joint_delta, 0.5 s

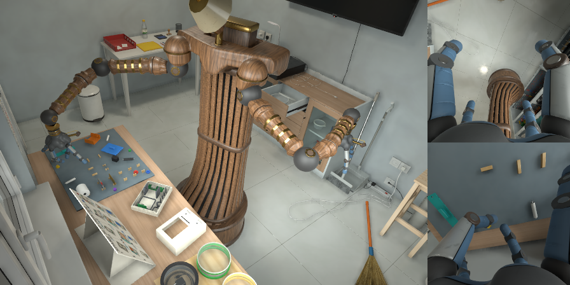R joints 61 88 -110 73 96 -71 -5, 718 -562 92, -2 4 -100, 96 27 -1, 15, tips 0 -17 179, 146 0 158, 0 17 179, -146 0 158. L joints 62 76 87 115 -79 -99 53, -152 714 211, 0 0 -100, 66 75 0, 195, tips 0 110 179, 110 0 179, 0 -110 179, -110 0 179. Torso joints 347. Base. Camera 1322 836 1279, -66 -42 -62, -57 82 6

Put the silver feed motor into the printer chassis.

R508490498398529517871499t500500500i500500500m500500500r501500501 B500500500
